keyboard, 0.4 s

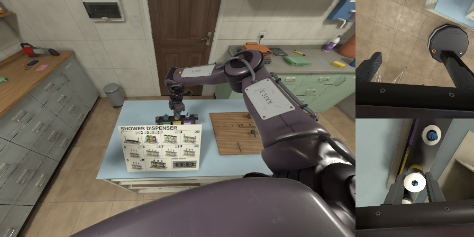R -6 586 491, 0 100 0, 50 0 -87, 35. L -541 295 38, 0 100 0, 95 0 30, 110. Base. Head -17 52. Camera 753, 0 79 61, 100 0 0

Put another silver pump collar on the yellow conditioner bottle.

R> q4 x35
